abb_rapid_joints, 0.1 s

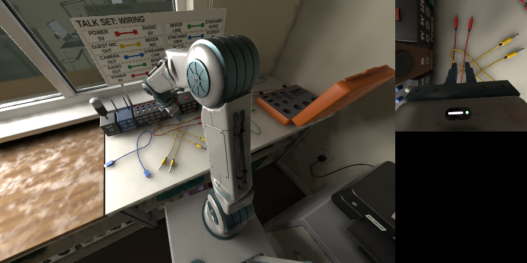R joints -5 15 15 108 -27 62 107, 505 62 80, 9 -33 -94, -96 -27 1, 18. Torso joints 319. Base. Camera -2 125 548, 62 -21 -75, -32 -95 0
MoveAbsJ [-4.6,15.0,15.1,108.2,-27.0,61.8,107.4], vmax, fine, tool0;
g_MoveTo 17.9;
Set_torso [319.0];
Set_base [0.0,0.0,0.0];

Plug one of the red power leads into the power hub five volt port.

MoveAbsJ [-2.8,15.8,12.0,108.4,-31.9,60.2,106.3], vmax, fine, tool0;
Set_base [0.2,0.0,0.0];
